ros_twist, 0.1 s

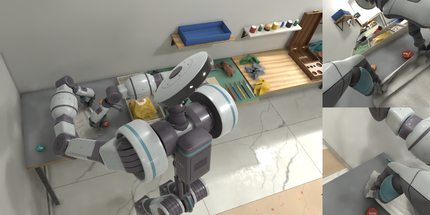R 552 136 49, 0 1 -100, 2 100 1, 0, tips 19 49 153, 32 63 155, 6 62 153. L 751 107 39, 0 0 -100, 16 99 0, 0, tips 22 -46 154, 31 -63 155, 6 -60 154. Base. Camera -381 511 1531, 45 -42 -78, -58 -81 10

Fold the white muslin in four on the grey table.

right_twist: {linear: {x: 0.002, y: 0.070, z: -0.016}, angular: {x: 0.00, y: 0.00, z: 0.00}}
right_gripper: {position: 0.000}
right_thumb: {thumb_x: 0.000, thumb_y: 0.000, thumb_z: 0.000}
right_index: {index_x: 0.000, index_y: 0.000, index_z: 0.000}
right_middle: {middle_x: 0.000, middle_y: 0.000, middle_z: 0.000}
left_twist: {linear: {x: 0.001, y: 0.039, z: -0.012}, angular: {x: 0.00, y: 0.00, z: 0.00}}
left_gripper: {position: 0.000}
left_thumb: {thumb_x: 0.000, thumb_y: 0.000, thumb_z: 0.000}
left_index: {index_x: 0.000, index_y: 0.000, index_z: 0.000}
left_middle: {middle_x: 0.000, middle_y: 0.000, middle_z: 0.000}
cmd_vel: {linear: {x: 0.000, y: 0.000}, angular: {z: 0.00}}
